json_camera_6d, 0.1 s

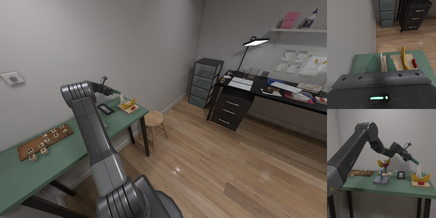R -398 -147 952, 51 6 86, 78 38 -49, 26. Base. Camera 1425, 0 -78 -62
{"arm": {"position": [-0.398, -0.147, 0.952], "rotation": [0.357, -0.921, -0.153, 0.782, 0.385, -0.490], "gripper": 0.026}, "base": [0.000, 0.000, 0.000]}

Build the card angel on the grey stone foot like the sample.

{"arm": {"position": [-0.389, -0.138, 0.973], "rotation": [0.358, -0.921, -0.154, 0.782, 0.386, -0.489], "gripper": 0.026}, "base": [0.000, 0.000, 0.000]}
